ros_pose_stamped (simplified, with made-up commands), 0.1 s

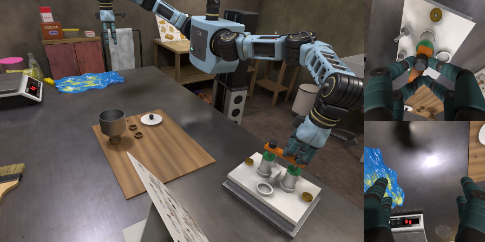R 526 -170 333, 0 0 -100, 0 100 0, 112, tips 19 -66 131, 19 66 131, -19 66 131, -19 -66 131. L 124 711 186, 4 -21 -98, 75 65 -11, 14, tips 18 10 127, 19 -20 131, -19 -6 130, -19 4 130. Base. Camera 587 1038 578, -31 -79 -53, -94 34 4
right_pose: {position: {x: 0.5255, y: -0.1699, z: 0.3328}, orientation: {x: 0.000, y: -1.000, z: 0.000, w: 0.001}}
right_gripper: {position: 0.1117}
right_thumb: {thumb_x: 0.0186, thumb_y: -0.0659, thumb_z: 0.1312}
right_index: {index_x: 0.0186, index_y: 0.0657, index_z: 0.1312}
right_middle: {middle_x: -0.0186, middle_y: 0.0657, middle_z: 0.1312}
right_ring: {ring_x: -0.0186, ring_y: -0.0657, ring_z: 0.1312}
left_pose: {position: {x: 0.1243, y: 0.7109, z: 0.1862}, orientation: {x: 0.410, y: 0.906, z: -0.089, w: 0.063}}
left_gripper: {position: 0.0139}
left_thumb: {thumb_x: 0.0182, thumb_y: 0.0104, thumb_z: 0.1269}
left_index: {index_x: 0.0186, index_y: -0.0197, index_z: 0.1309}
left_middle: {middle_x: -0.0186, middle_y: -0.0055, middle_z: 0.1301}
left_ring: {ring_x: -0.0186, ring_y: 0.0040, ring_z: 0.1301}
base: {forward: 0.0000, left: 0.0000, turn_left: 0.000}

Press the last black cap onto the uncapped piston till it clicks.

right_pose: {position: {x: 0.5254, y: -0.1683, z: 0.3330}, orientation: {x: 0.000, y: -1.000, z: 0.001, w: 0.001}}
left_pose: {position: {x: 0.1239, y: 0.7118, z: 0.1871}, orientation: {x: 0.410, y: 0.906, z: -0.089, w: 0.063}}
left_gripper: {position: 0.0163}
left_thumb: {thumb_x: 0.0182, thumb_y: 0.0124, thumb_z: 0.1269}
left_index: {index_x: 0.0186, index_y: -0.0217, index_z: 0.1309}
left_middle: {middle_x: -0.0186, middle_y: -0.0075, middle_z: 0.1301}
left_ring: {ring_x: -0.0186, ring_y: 0.0060, ring_z: 0.1301}
